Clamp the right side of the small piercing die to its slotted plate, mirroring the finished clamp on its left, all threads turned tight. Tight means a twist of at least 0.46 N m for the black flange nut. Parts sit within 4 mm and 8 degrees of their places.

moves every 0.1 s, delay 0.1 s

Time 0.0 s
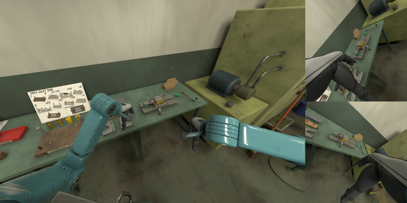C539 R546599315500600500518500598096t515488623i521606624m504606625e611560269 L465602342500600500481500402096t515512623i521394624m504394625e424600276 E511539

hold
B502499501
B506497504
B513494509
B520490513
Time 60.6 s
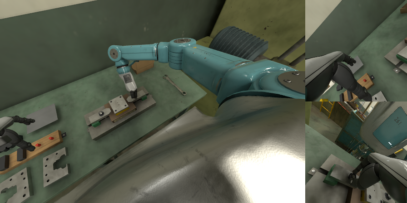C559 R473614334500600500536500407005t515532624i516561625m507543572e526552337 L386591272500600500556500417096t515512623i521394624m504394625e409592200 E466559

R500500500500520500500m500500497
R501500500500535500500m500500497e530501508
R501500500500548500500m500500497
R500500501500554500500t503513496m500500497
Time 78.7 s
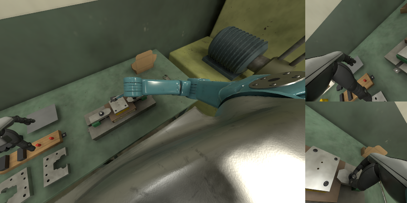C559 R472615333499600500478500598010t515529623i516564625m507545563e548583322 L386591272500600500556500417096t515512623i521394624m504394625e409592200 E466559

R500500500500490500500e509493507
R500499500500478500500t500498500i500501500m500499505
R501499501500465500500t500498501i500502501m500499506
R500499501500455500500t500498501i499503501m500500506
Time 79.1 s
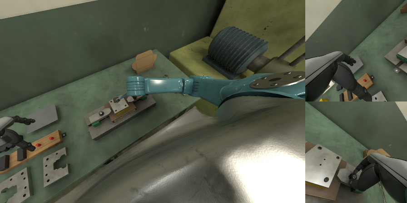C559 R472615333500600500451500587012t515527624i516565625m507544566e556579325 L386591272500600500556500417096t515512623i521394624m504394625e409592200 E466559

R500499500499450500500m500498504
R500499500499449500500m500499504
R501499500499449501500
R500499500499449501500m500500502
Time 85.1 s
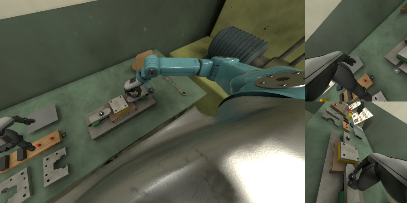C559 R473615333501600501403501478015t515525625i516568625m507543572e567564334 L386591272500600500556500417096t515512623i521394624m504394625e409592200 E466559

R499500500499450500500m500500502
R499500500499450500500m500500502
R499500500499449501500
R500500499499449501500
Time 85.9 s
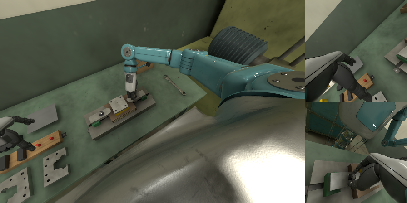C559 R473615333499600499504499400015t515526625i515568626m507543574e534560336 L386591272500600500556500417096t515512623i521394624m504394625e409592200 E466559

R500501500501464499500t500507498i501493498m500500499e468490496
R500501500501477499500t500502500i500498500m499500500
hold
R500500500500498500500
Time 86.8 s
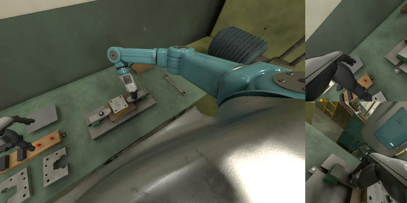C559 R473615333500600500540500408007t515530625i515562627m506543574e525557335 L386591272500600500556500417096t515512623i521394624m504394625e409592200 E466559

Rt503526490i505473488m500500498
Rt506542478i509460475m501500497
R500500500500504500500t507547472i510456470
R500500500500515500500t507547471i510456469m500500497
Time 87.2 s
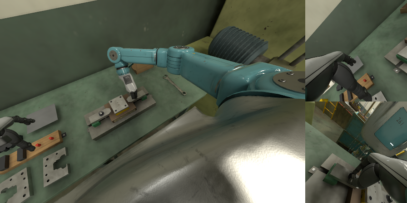C559 R473615333500600500538500407004t515532624i516559625m507543571e525557335 L386591272500600500556500417096t515512623i521394624m504394625e409592200 E466559

R500500501500529500500t507547472m500500497
R500501501501543500500t507545473i511455469m500500497
R500501500501552500500i511454468m500500497e549509505
R501501500500556500500
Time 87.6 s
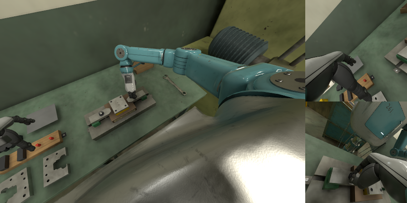C559 R472615333500600501481501402003t515534624i516560626m507543568e539561337 L386591272500600500556500417096t515512623i521394624m504394625e409592200 E466559

R500501501500557500500i511454469m500500497
R500501501500557500500
R500501500500556501500m500500497
R501501500501554501500
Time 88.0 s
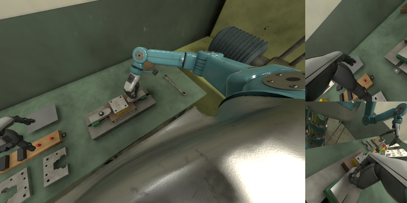C559 R472615334501600500420501440003t514534624i516560625m507544565e561563336 L386591272500600500556500417096t515512623i521394624m504394625e409592200 E466559

R500501500500549500500e526512487
R500501500500541500500m500501499
R500501500501534500500
R500501500501530500500
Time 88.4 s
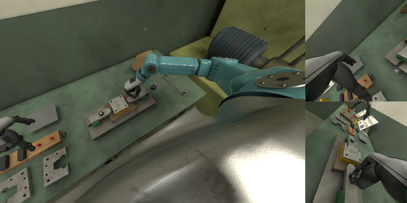C559 R472615333500600500400500502003t512534624i516560625m507544563e569568331 L385592272500600500556500417096t515512623i521394624m504394625e409592200 E466559

R500501500500530500500
R500501500500530499500t512545473
R500501500500530499500
R499501500500530499500
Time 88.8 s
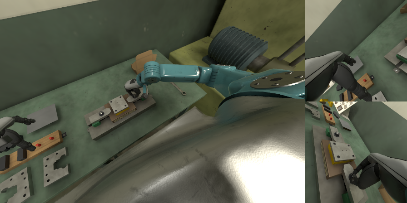C559 R473615333499600500413500549004t513534624i516560625m507545563e567574327 L386592272500600500556500417096t515512623i521394624m504394625e409592200 E466559

R500501500500530499500
R500501500500530499500
R500501500500530499500
R500501500500530499500
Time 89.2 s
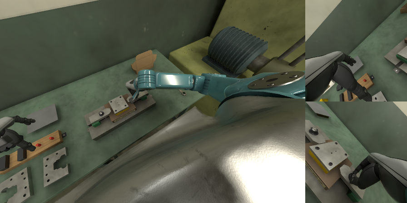C559 R472615333499600500438499579004t513534624i516560625m507545563e559582322 L386592272500600500556500417096t515512623i521394624m504394625e409592200 E466559

R500501500500530499500
R500501500499530499500
R500501500499527499500
R501501499500520499500t515545472i510455470
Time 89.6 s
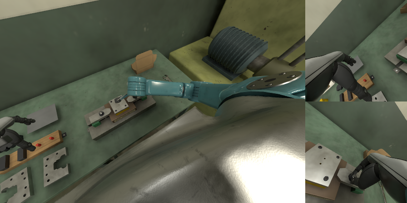C559 R472615334499600500477500597003t509534623i517560625m507545563e548588317 L386592272500600500556500417096t515512623i521394624m504394625e409592200 E466559

R501501499500514499500e485503497
R502501499499512499500
R498500498499510500500t519545472e488492508
R498500497499510500500e489463536
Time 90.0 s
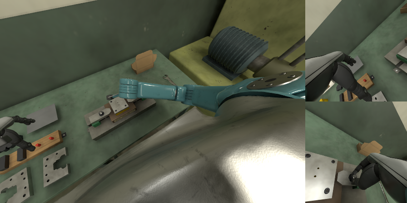C559 R472615333499600501499499600002t508535623i517560625m507545563e543587317 L386591272500600500556500417096t515512623i521394624m504394625e409592200 E466559

R500500498499514499500e485443551
R502501500498517499500e480446539
R502500500498513499500t521545472i510456471e486469519
hold
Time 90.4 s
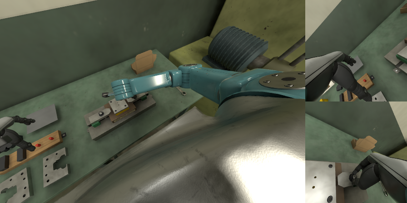C559 R472615334499600501519499598002t506535623i517559625m507545563e537568332 L386592272500600500556500417096t515512623i521394624m504394625e409592200 E466559

Rt523545471
hold
R500500500500500500500
hold
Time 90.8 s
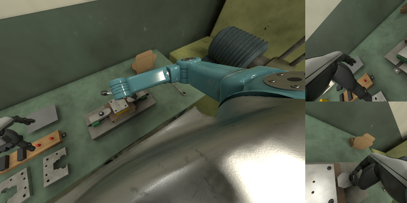C559 R472615334499600501521499598003t508534623i517559625m507545563e536568333 L386591272500600500556500417096t515512623i521394624m504394625e409592200 E466559

hold
Rt522546470
Rt521545473i508458474
Rt511521493i502480492
Rt499500500i500501500
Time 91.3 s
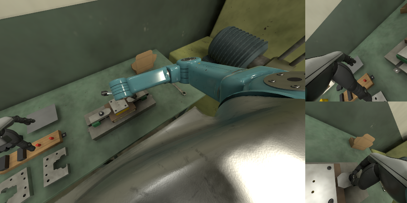C559 R472615334499600501520499598003t508534623i516559625m507545563e536568333 L386591272500600500556500417096t515512623i521394624m504394625e409592200 E466559

Rt500499500
Rt501499500i501502500
Rt502499500i500502500
Rt502497500i500503500
Rt505490500i500510500m500499505
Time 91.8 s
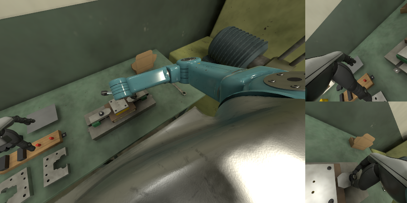C559 R472615334499600501521499598009t508530624i517564626m507545563e536568333 L386591272500600500556500417096t515512623i521394624m504394625e409592200 E466559

Rt506489500i499512499m500500506
Rt505493501i499507500m500500506
Rt503498501i499501500m500500506
R501500499500498501500m500499505
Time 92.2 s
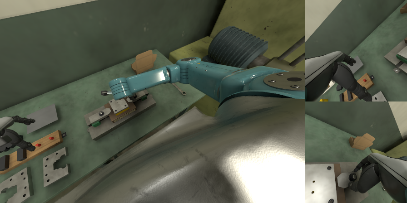C559 R472615334499600501521499598023t514521624i516573625m507544570e536568333 L386591272500600500556500417096t515512623i521394624m504394625e409592200 E466559

R502500499500494503500t501501500
R503500499500488507500
R503500500500483512500
R503500501500478516500
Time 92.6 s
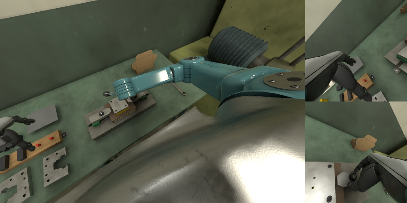C559 R473615333492600500508500600020t515522624i516572625m507543574e545567334 L386591272500600500556500417096t515512623i521394624m504394625e409592200 E466559

R503500502499473518500e557486505
R503500503496470519500
R503500503494470520500
R503501503492470520500
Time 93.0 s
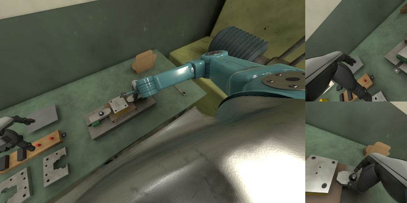C559 R473615334466593485464501593020t515522624i515572625m507543574e569560335 L386591272500600500556500417096t515512623i521394624m504394625e409592200 E466559

R503502503490470518500
R502501504491476514500
R500499505494486509500
R500499503496492505500e499487505
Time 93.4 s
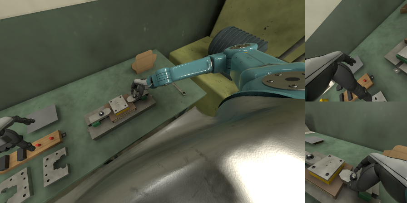C559 R473615334458583463435501576020t515522624i515572625m507543574e579553334 L386591272500600500556500417096t515512623i521394624m504394625e409592200 E466559

R500500502496493504500
R500501501496493504500
R499501501496493504500
R497501497495492504500
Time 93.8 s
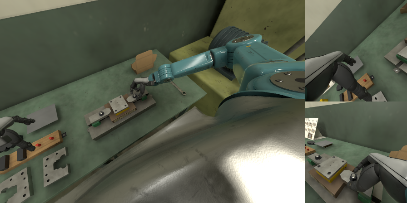C559 R473615334457577452427501568020t515522624i515572625m507543574e577547337 L386591272500600500556500417096t515512623i521394624m504394625e409592200 E466559

R497501497495492504500
R499500506498494504500e466460516
R501500509497493503500e469470511
R502502503494490502500e472481507
